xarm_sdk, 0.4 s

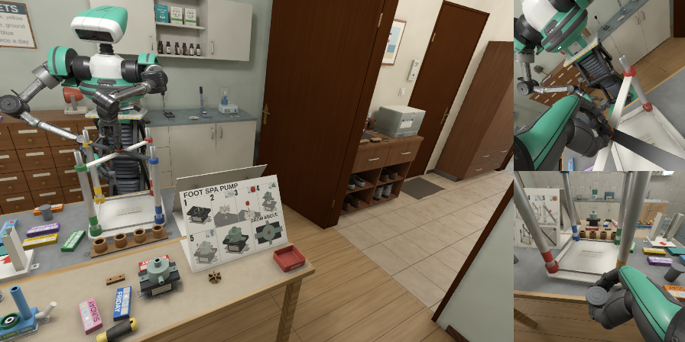R 295 20 97, -7 57 -82, 99 12 -1, 21, tips 15 26 124, 24 62 125, 6 63 125, -10 43 56, -22 42 51. L 506 149 357, 0 0 -100, 95 32 0, 21, tips 15 -28 124, 23 -65 126, 6 -64 125, -10 -43 56, -22 -41 51. Base. Camera 1582 509 772, -88 19 -44, 17 98 8
right.set_servo_cartesian([295.4, 20.1, 97.3, -179.6, -35.0, 96.5])
right.set_gripper_position(187)
right.move_thumb(15.4, 26.3, 123.9)
right.move_index(24.3, 62.0, 125.1)
right.move_middle(5.9, 62.9, 124.6)
right.move_ring(-9.8, 43.0, 56.1)
right.move_little(-21.9, 41.5, 50.5)
left.set_servo_cartesian([505.9, 149.3, 356.6, -179.8, -0.2, 108.5])
left.set_gripper_position(187)
left.move_thumb(14.9, -28.1, 124.0)
left.move_index(23.5, -64.7, 125.8)
left.move_middle(6.1, -63.7, 125.0)
left.move_ring(-10.1, -43.2, 55.8)
left.move_little(-22.1, -41.5, 50.8)
base.move(0.0, 0.0, 0.0)

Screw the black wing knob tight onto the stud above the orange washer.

right.set_servo_cartesian([295.2, 20.1, 97.4, -179.6, -35.0, 96.5])
right.set_gripper_position(53)
right.move_thumb(16.7, 40.3, 120.1)
right.move_index(22.5, 54.7, 123.3)
right.move_middle(5.8, 57.1, 122.3)
right.move_ring(-9.9, 43.2, 56.1)
right.move_little(-21.6, 41.6, 50.4)
left.set_servo_cartesian([506.3, 149.5, 356.9, -179.9, -0.2, 108.5])
left.set_gripper_position(246)
left.move_thumb(15.0, -24.4, 124.5)
left.move_index(23.4, -68.4, 126.1)
left.move_middle(6.5, -66.5, 125.5)
left.move_ring(-10.2, -43.4, 55.7)
left.move_little(-21.6, -41.5, 51.1)
